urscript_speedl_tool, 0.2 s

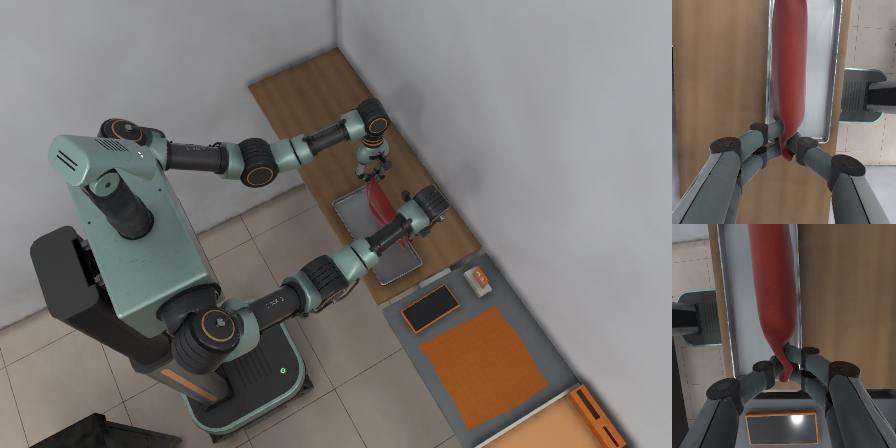R 160 1363 608, -14 98 11, 88 7 47, 0, tips 0 -7 146, 12 7 146, -12 7 147. L 68 1340 773, 2 98 -19, -88 -7 -48, 0, tips 0 10 146, 12 -6 147, -12 -6 146. Base. Camera 1493, -2 91 42, 100 3 0

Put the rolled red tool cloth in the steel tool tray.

speedl(in_tool([-0.026, 0.010, 0.063, -0.09, -0.02, -0.01]), a=5) # right
rq_move(255) # right
set_thumb([0.000, 0.000, 0.000]) # right
set_index([0.000, 0.000, 0.000]) # right
set_middle([0.000, 0.000, 0.000]) # right
speedl(in_tool([-0.012, -0.009, 0.060, 0.06, -0.01, 0.01]), a=5) # left
rq_move(255) # left
set_thumb([0.000, 0.000, 0.000]) # left
set_index([0.000, 0.000, 0.000]) # left
set_middle([0.000, 0.000, 0.000]) # left
set_base([0.000, 0.000, 0.00])
